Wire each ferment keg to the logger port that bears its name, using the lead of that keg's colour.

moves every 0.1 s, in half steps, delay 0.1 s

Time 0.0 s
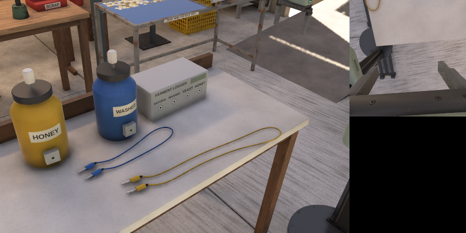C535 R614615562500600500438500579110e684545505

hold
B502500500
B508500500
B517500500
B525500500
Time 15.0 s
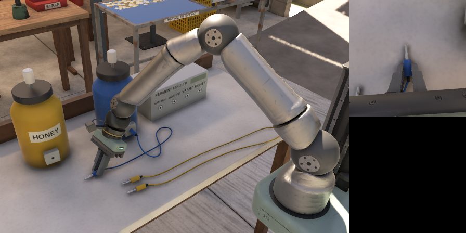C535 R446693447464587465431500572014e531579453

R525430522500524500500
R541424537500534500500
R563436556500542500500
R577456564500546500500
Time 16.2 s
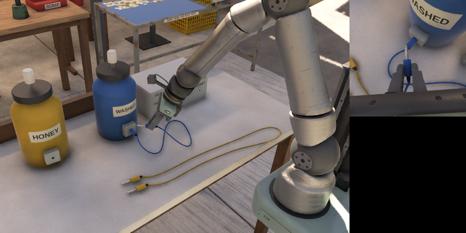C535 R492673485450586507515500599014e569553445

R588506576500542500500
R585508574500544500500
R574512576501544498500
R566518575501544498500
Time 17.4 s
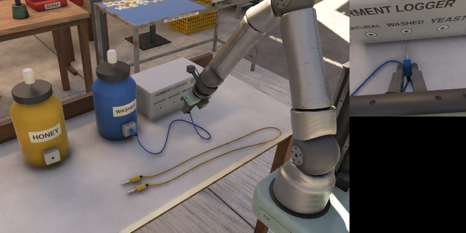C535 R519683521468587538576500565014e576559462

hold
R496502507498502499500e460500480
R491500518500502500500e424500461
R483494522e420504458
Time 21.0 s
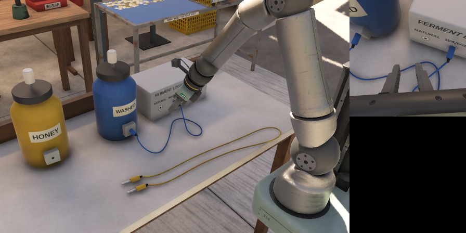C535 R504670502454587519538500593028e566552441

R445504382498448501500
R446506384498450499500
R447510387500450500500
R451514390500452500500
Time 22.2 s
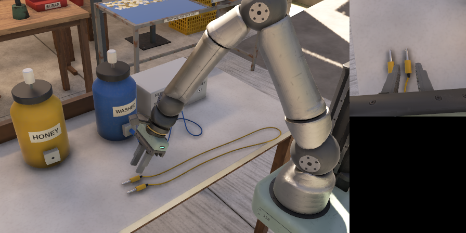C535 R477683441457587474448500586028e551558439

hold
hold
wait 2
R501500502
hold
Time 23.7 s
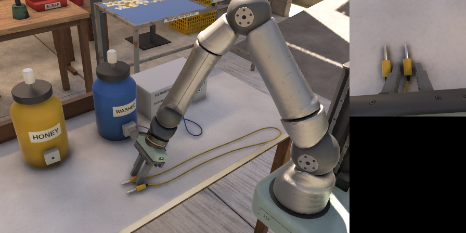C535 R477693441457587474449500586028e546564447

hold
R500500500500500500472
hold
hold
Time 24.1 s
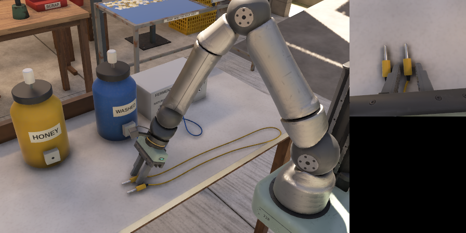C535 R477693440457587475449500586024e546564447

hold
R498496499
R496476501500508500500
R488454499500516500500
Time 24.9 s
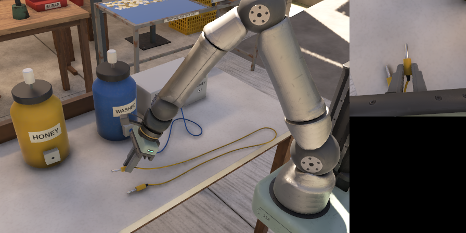C535 R468679439452587489478500598014e549557432

R434484485500548500500
R437492486500546500500
R437496486500546500500e457524398
R436500484500546500500e453538389
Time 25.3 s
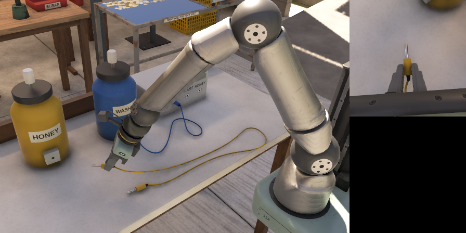C535 R456677437451587504509501600014e543558418

R434502485502548501500e451554375
R431504486502552501500
R429504488500554500500
R428506490499554502500
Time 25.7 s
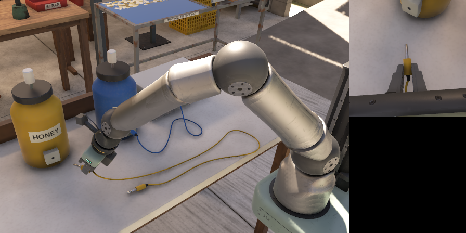C535 R441678434456587522544500590014e533570391

R431510495501554502500
R437516501501552502500
R448520506500546500500
R465520513500536500500
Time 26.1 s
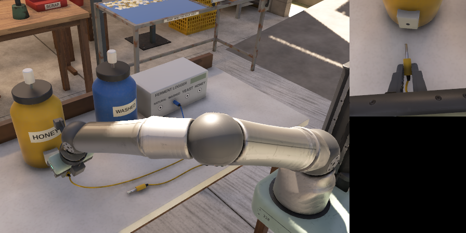C535 R426680432468587538575500566014e522595371

R479518515499524502500
R491510510
hold
R502500501500500500500
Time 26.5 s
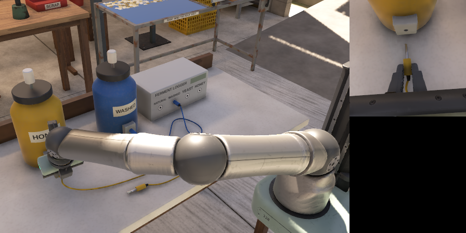C535 R422683435473587542584500554014e516607371

hold
R499500504
R493500519
R487500530
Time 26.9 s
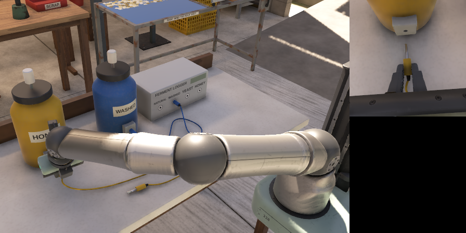C535 R422683436473587542584500554014e516607371

R488500528
R491498518
R490498514
R489500516
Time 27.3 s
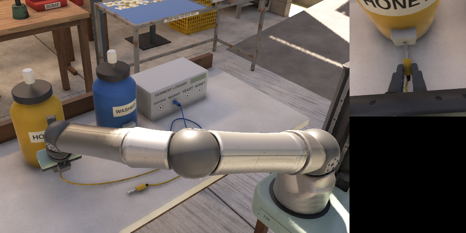C535 R419683441473587542584500554014e513608375

R485500523
R480500532
R479500536
R479498536e484518527
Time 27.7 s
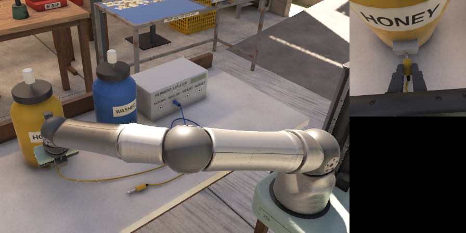C535 R416683445474587541584500554014e510610380

R485500531
hold
R493500517
hold
R494500515
R497500510
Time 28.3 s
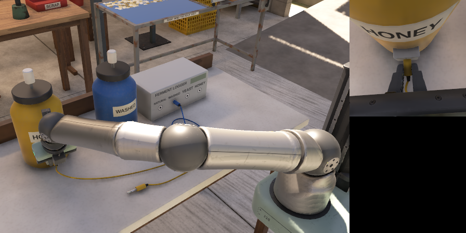C535 R415683447474588540584500554014e508611384

R501500502
R504500501
R504500499
hold
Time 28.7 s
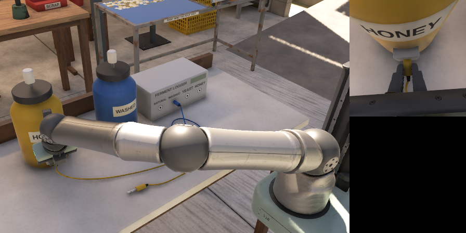C535 R415683447473587541584500554014e509611382

hold
R504500499501502498514
hold
hold
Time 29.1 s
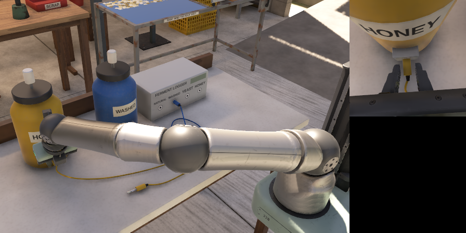C535 R415683447474587542584500554028e509611382

hold
R503496497500498500500
R510478488500488500500
R522460481500478500500
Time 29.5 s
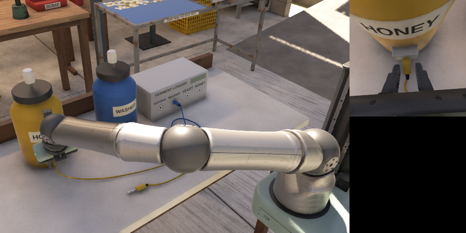C535 R416682447473587541583500555028e509611382

R541454474500464500500
R558458473500454500500
R569470476500448500500
R574484482500446500500
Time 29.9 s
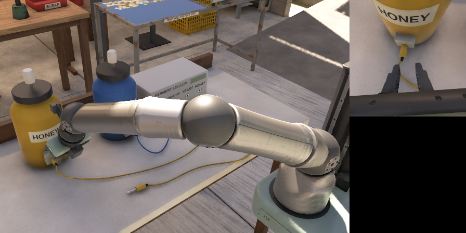C535 R426673441462587532564500577028e519592380

R577494485500446500500
R579500487498446499500
R579506487499446498500
R581508488501446498500e560440609
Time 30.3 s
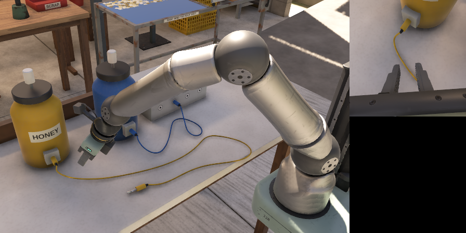C535 R443672438452587514528501596028e534567397

R581510486500446500500e559454607
R582512488500446500500
R584518489500446500500
R587522486498446499500
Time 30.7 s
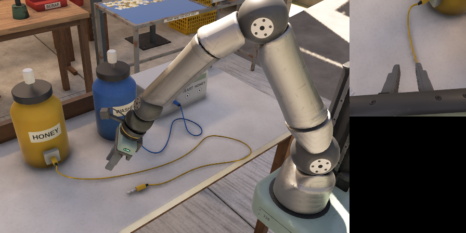C535 R461674435450587495488499599028e547557420

R585530485498450499500
R579536485498454499500
R560534488500466500500
R540526491500478500500
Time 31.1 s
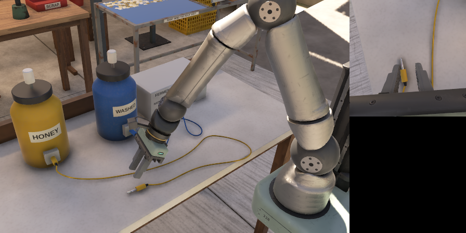C535 R479681433455586477455500589028e554555433

R520516495
R506506500499496498500
R502502501
hold
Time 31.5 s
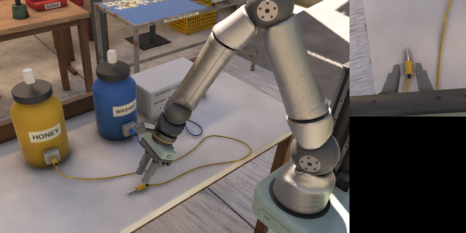C535 R483683432457587474448500586028e554555436

R500504500
R498526499
R496546501
R498546501500502500500
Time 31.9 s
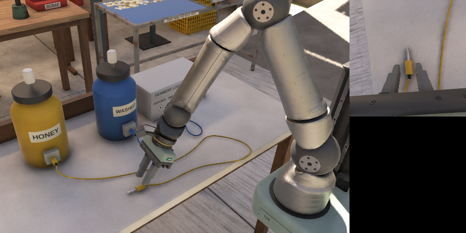C535 R483687432458587474448500586028e552557438

R500534500
R502518499
R500506500
hold
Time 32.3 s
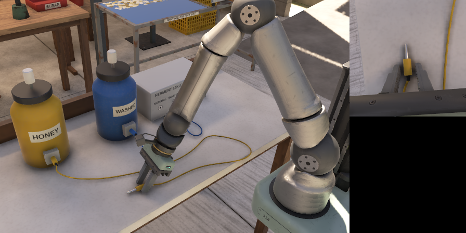C535 R482693432457587474449500586028e548561444

hold
R500500500500500500472
hold
hold
hold
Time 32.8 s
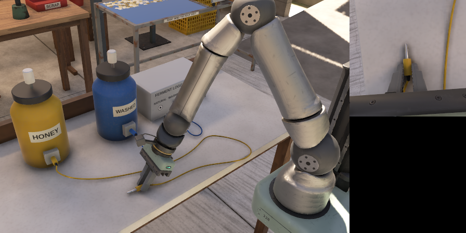C535 R482693432457587474449500586014e548561444

R499496502
R501472504500506500500
R507446512500512500500
R522426533500522500500
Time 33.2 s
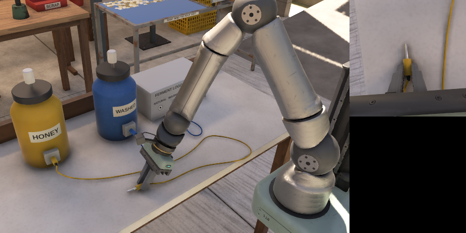C535 R482691432457587475450500587014e549560442

R538420557500530500500
R554436578500534500500
R562458595500536500500
R566480602500536500500
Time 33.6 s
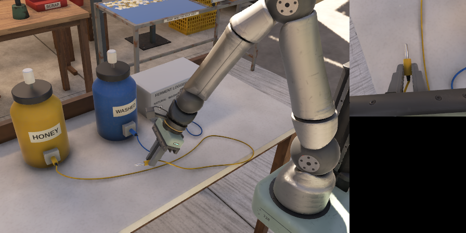C535 R490675444452586485469500595014e565550433

R570492604501536498500
R569498605501534498500
R572502604500534500500
R572502604502534501500
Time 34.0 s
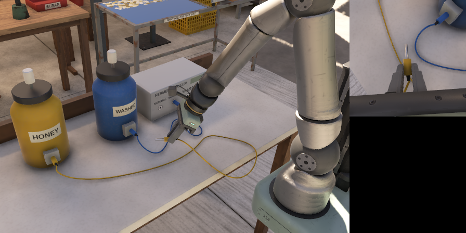C535 R505672467450587498496500600014e574548433

R572502604502534499500
R570502604501534498500
R572502604500534500500
R572502604500534500500
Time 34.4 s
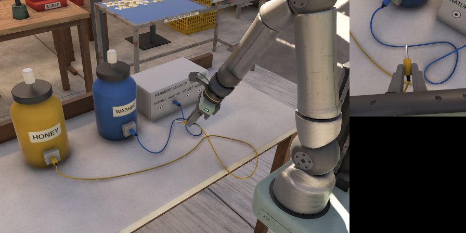C535 R521673490451587511522500598014e576548438

R572502604500534500500
R568504603500534500500
R564506602502534501500
R557510600502534499500
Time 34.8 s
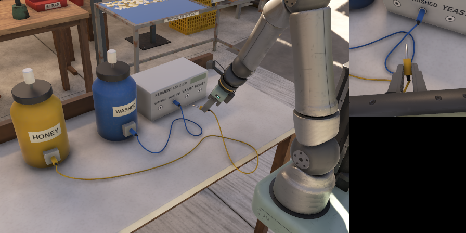C535 R536673512455587522546501589014e576551446

R547516597501534498500
R532524592500532500500
R517532584500530500500
R501532563502526501500
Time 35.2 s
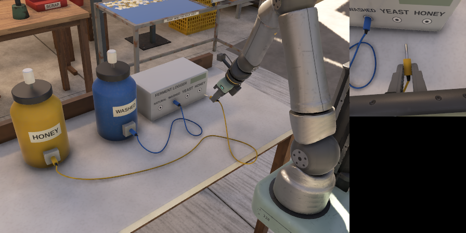C535 R547677534463587533567500575014e573557457

R490528543502518501500
R490516520500510500500
hold
R498498499
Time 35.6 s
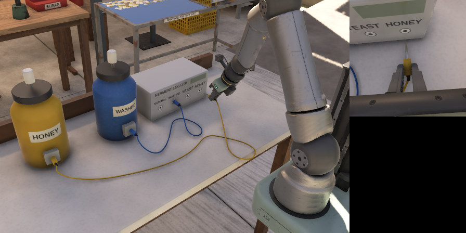C535 R546683544468587538577501564014e568562464

hold
R498500501
R492498512501498498500
R487498523
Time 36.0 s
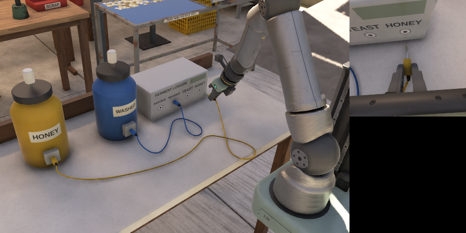C535 R546683544468587538577500564014e568562464

R486500521
R489500516
R490498514500500500500
R488500513
